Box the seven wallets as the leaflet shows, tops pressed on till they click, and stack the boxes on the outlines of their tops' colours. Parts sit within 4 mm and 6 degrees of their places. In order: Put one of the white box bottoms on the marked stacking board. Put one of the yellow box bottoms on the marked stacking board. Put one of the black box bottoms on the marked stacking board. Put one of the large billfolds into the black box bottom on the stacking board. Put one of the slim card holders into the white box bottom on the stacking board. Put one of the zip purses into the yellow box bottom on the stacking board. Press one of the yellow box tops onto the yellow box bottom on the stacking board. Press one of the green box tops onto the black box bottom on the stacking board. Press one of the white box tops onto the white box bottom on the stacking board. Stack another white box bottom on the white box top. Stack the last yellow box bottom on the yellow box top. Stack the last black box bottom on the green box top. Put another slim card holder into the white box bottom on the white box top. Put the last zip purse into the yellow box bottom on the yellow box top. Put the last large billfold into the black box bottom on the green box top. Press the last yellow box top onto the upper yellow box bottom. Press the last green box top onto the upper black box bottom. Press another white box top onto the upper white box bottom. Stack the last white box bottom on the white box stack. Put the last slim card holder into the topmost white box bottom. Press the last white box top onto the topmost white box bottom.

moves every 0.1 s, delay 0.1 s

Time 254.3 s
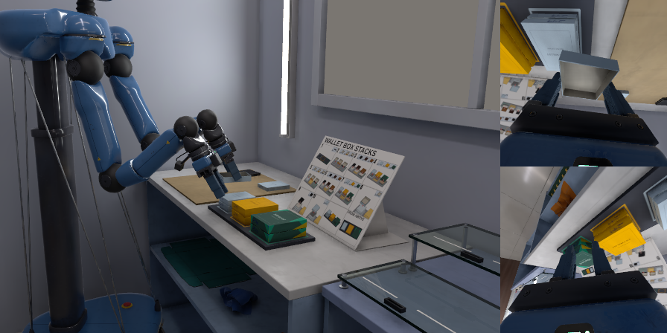C513 R486600600548588493516500599032e395593624 L493601666541590514467500594078e411578704

L503514471499492500500
L502519485499496500500
L501518496
L500512501
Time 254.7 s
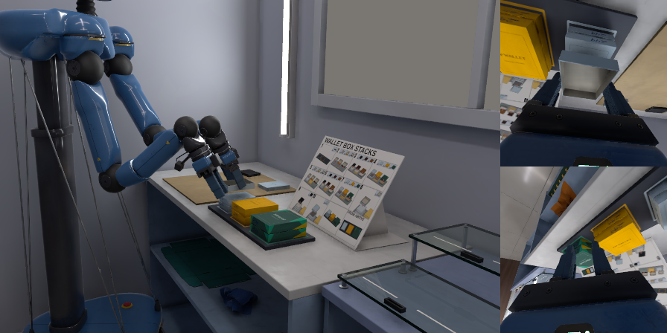C513 R486600599548588493516500599032e395593624 L496606653538590521454499589078e416570694

hold
L500501500
hold
hold
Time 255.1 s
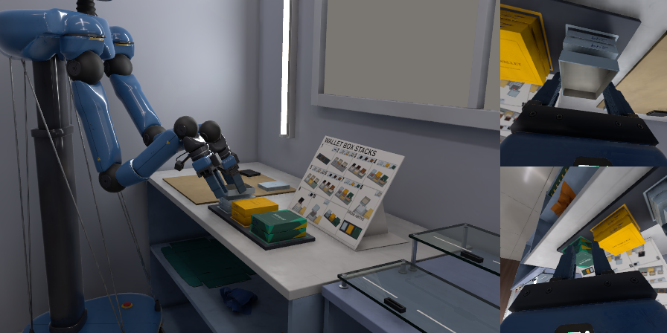C513 R486600600548588493516500599032e395593624 L496609653539590520454500589078e415570695

hold
L500503501501499499500
L500506501502499499500
L499507501
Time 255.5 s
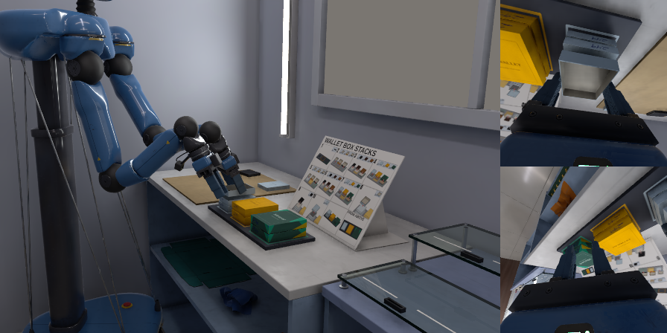C513 R486600600548588493516500599032e395593624 L496610653539590521453500588078e415570695

L499505500500500500511
L500503500
hold
hold
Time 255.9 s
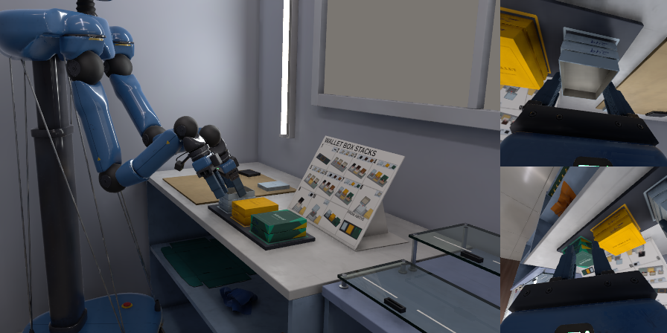C513 R486600600548588493516500599032e395593624 L496612653539589522453499588078e415570695

hold
hold
L499493500
L500485500
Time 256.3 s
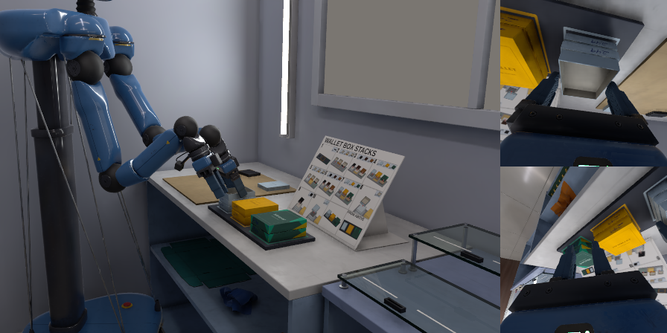C513 R486600600548588493516500599032e395593624 L496612653539589522453499588089e415570695

L500473502
L501466509500501500496
L503474526500505500500
L505488543500509501500
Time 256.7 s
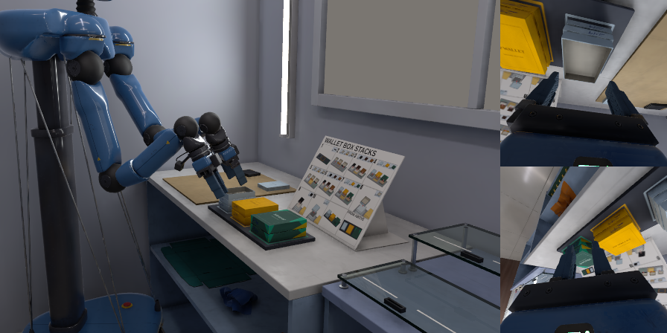C513 R486600599548588493516500599032e395593624 L496600656540589521455500589088e416570695

L505499551500511502500
L506505553500512501500
L506507552500514501500
L505507551500516502500
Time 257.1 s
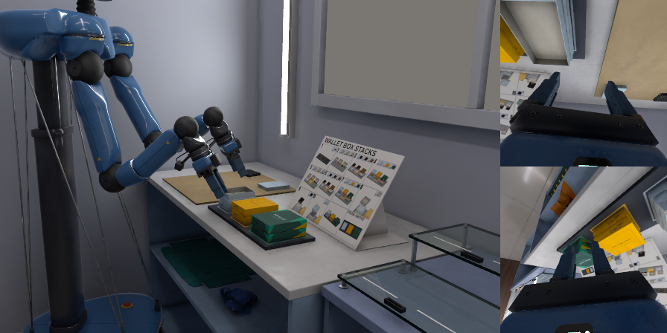C513 R486600600548588493515500599032e395593624 L498600678541590513471499596085e413579708

L505507550500517502500
L505507551500517502500
L505507550500517502500
L505507549500518502500
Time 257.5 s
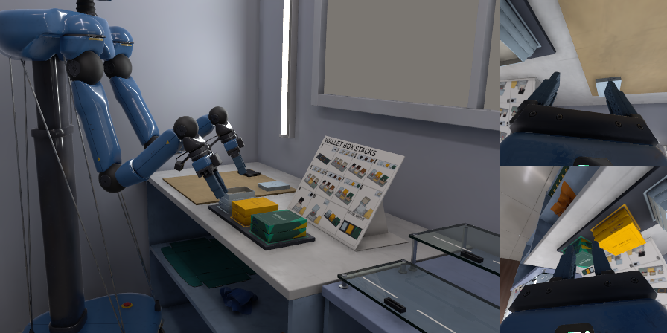C513 R486600600548588493515500599032e395593624 L499603700540592502497499600085e409585722

L504507548501518502500
L504506547501518501500
L504506546501518502500
L504506547501518502500
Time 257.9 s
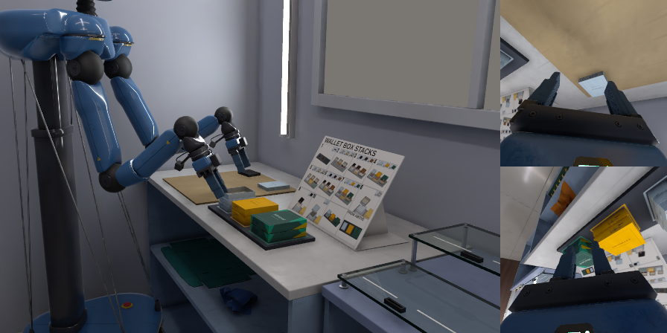C513 R486600600548588493515500599032e395593624 L501606721537592491525499597085e407587733

L504506548501518502500
L504507549501518502500
L504507550501518502500
L504506551501517501500
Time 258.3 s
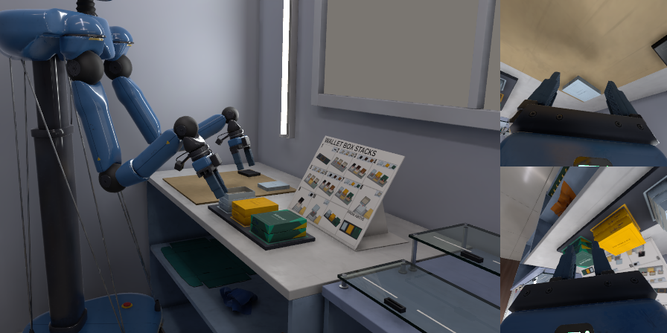C513 R486600600548588493515500599032e395593624 L502609743530594483551500586085e411585742

L504506552501516501500
L504507552501515501500
L504507552502514501500
L504507551502513501500
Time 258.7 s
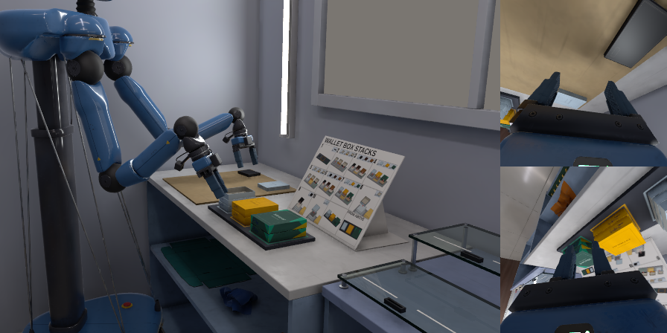C513 R486600600548588493516500599032e395593624 L503612766524594477570500572085e416581753

L503508545501511501500
L503509537501508501500
L502510526501504500500
L502509516501502499500
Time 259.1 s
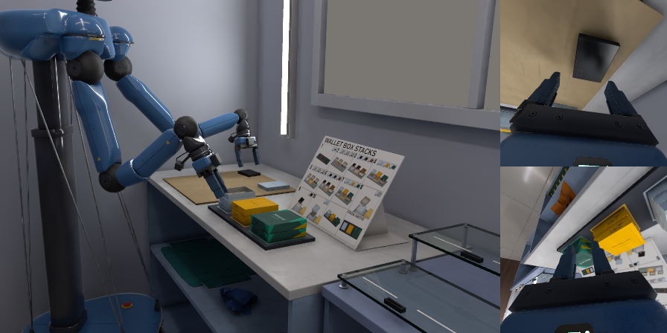C513 R486600600548588493516500599032e395593624 L504616784518595475580501560085e422574763

L500506508501501500500
L500502503
L500501500
hold
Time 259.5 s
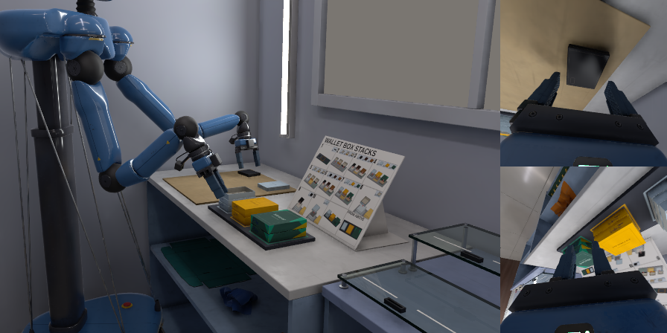C513 R486600600548588493516500599032e395593624 L504619787518595475581500559085e423572765

hold
hold
L499503499
L499507499500501499500
L499510500
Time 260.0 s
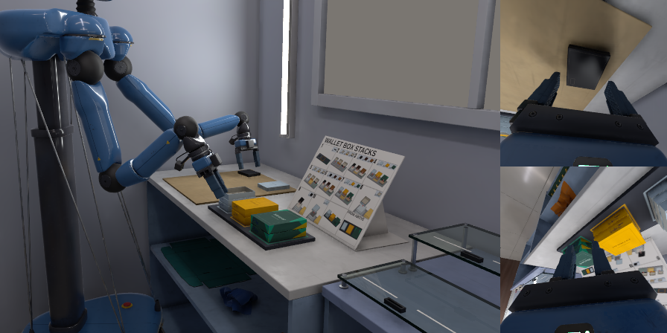C513 R486600600548588493516500599032e395593624 L504620787518595475581500559085e423572765

L499511500
L499509500
L500505500
L500502500
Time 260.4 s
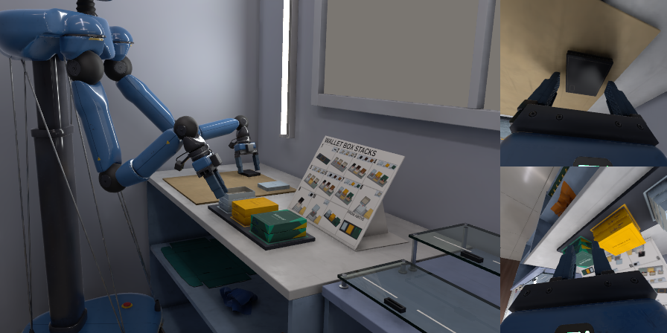C513 R486600600548588493516500599032e395593624 L504624787519595475581500559085e422573765

L500500500
L500500500500500500475
hold
hold
hold
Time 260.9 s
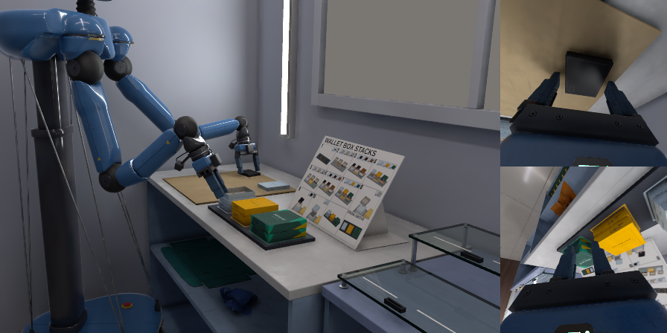C513 R486600600548588493516500599032e395593624 L504625787519595475581499559085e422573765

hold
hold
L500498500
L500494500
L500489500
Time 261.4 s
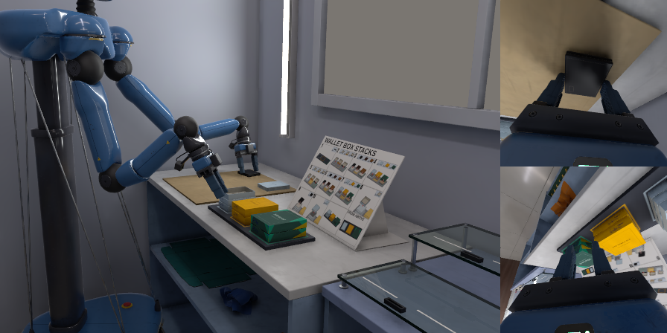C513 R486600600548588493516500599032e395593624 L504624787519595475581500559068e422573765

L500486500
L499486500
L500491500
L500497500
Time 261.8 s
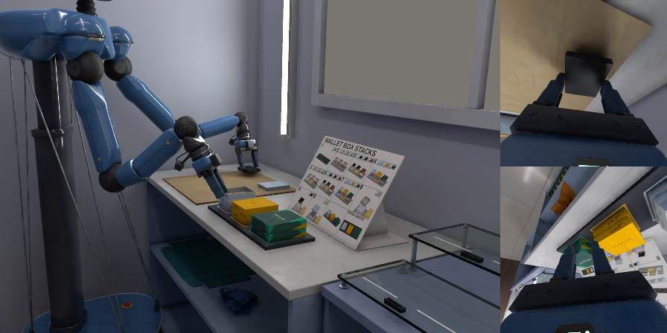C513 R486600600548588493516500599032e395593624 L504619787519595475581499559068e422573765

hold
hold
L499496495500499500500
L498492487500498500500
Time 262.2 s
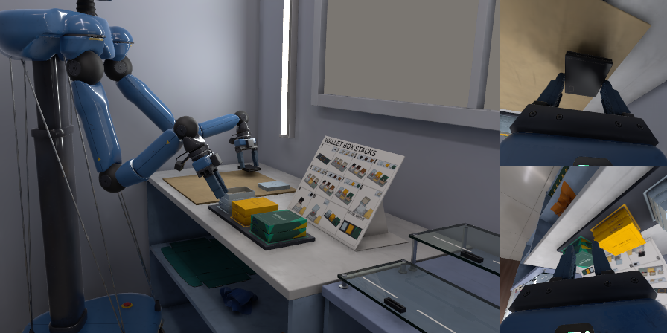C513 R486600600548588493516500599032e395593624 L504618787519595475581500559068e423573765

L498489474500495500500
L497489461500492500500
L496490452500489500500
L495491448500487501500
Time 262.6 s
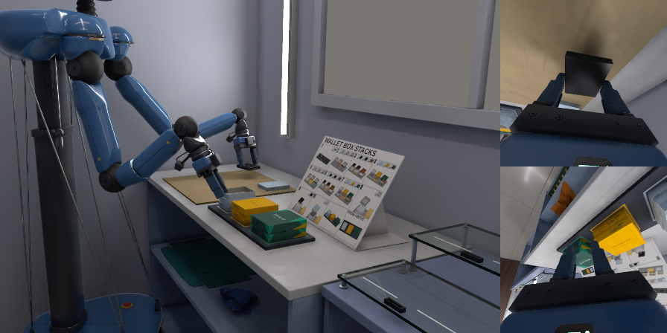C513 R486600600548588493516500599032e395593624 L504614773521595477575499566068e420577759

L495491447499486501500
L495491447499484500500
L495492447500483500500
L495492447500482500500
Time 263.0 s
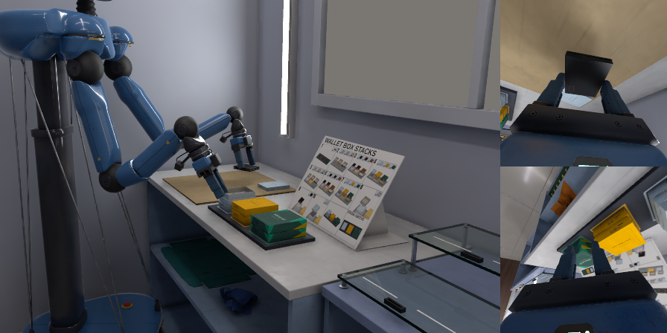C513 R486600600548588493516500599032e395593624 L502610750526595483557499582068e414583748

L496492448499482500500
L496492450499482500500
L496492451500481500500
L495492452500481500500
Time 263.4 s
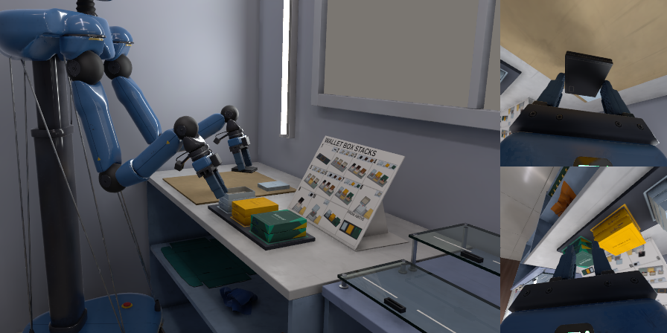C513 R486600600548588493516500599032e395593624 L501607727529595491532499595068e411585737

L495492451499481500500
L496492451499481500500
L496492450500482500500
L495491449500482500500
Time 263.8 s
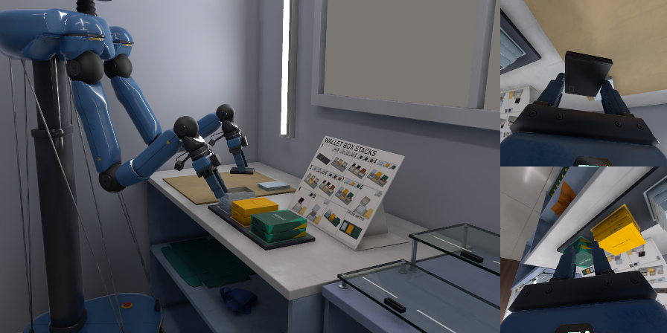C513 R486600600548588493516500599032e395593624 L499603706531595499504500600068e412584727

L495491448499482500500
L495491448499482500500
L495491448500483500500
L495491447500485500500
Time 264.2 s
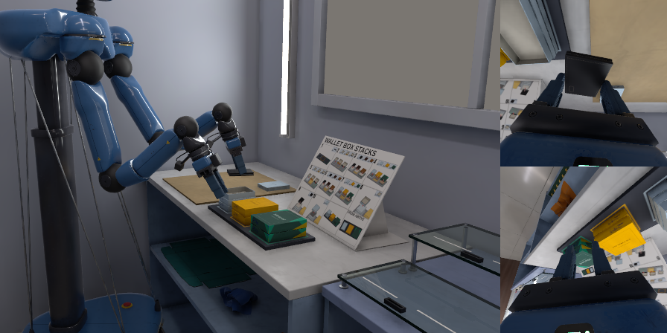C513 R486600600548588493516500599032e395593624 L498600683530595508476500597068e416579714

L495493447500486500500
L495496448499488500500
L495504456499491500500
L496512467499494500500
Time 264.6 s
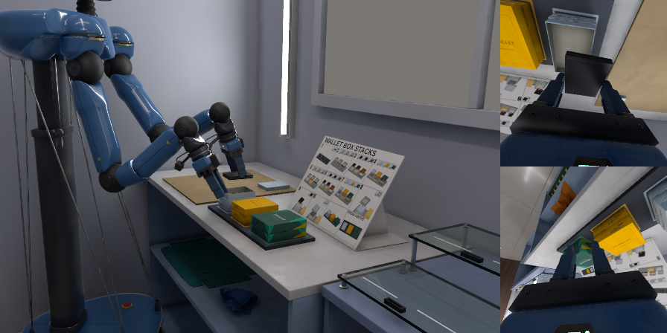C513 R486600599548588493516500599032e395593624 L496598660528595514458499591068e420570699

L498516482499497500500
L500516494
L500511500500500500500
L500505501
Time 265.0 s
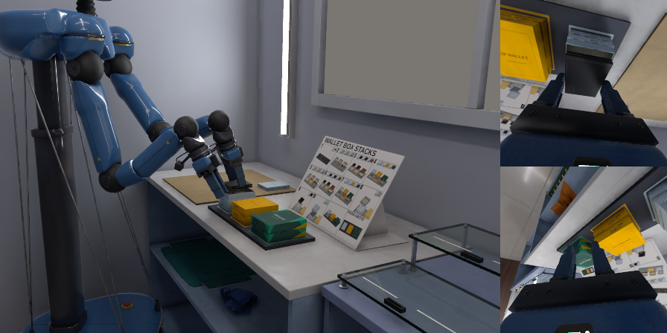C513 R486600600548588493516500599032e395593624 L496604653527595515454500589068e421566695

hold
hold
hold
L500501501499500499500
L500503502
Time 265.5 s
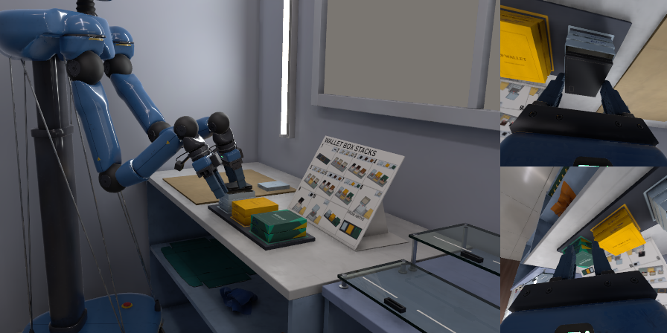C513 R486600599548588493516500599032e395593624 L496605653527595515454499589068e420566695

L500505502
L500506501499500500500
L500506500
L500504500500500500510
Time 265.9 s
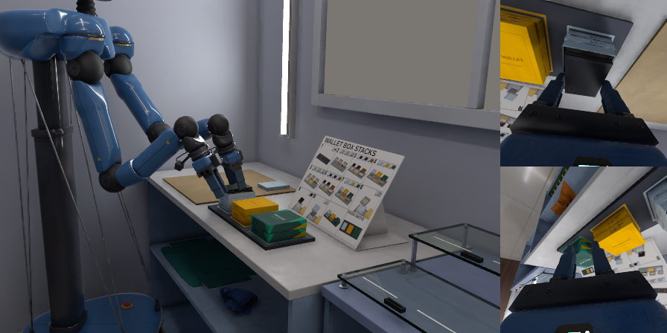C513 R486600600548588493516500599032e395593624 L496607654528595514453501588068e420568696

hold
hold
hold
hold
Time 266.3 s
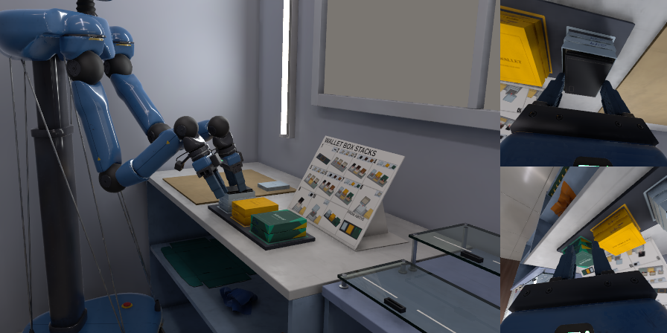C513 R486600600548588493516500599032e395593624 L496608654528595514453501588070e419568696

hold
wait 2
L500494500
L500486501
L504478507
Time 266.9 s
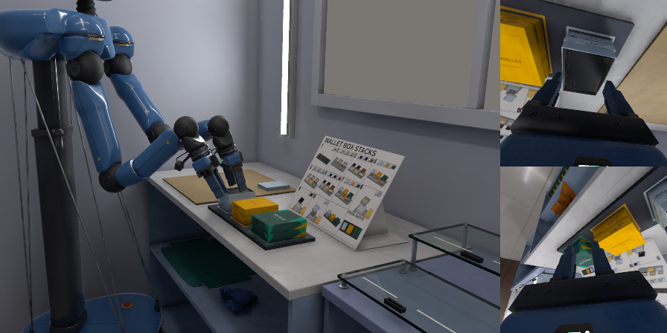C513 R486600600548588493516500599032e395593624 L496607654528595514453501588078e420568696

L508475516500500499516
L515485530
L521499541501499498500
L523507546502499498500
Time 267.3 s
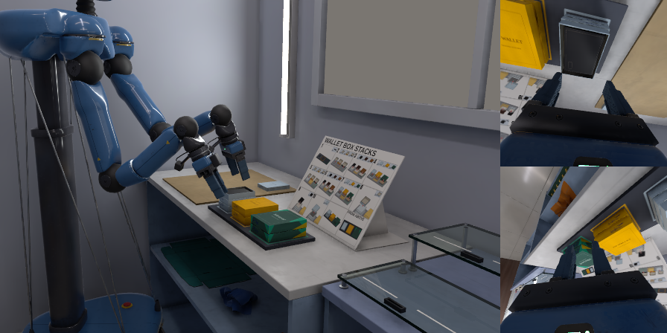C513 R486600599548588493516500599032e395593624 L499599661529595513454502589078e422568699

L523510547502500498500
L523510546502500497500
L522511546502500497500
L522510545502500497500
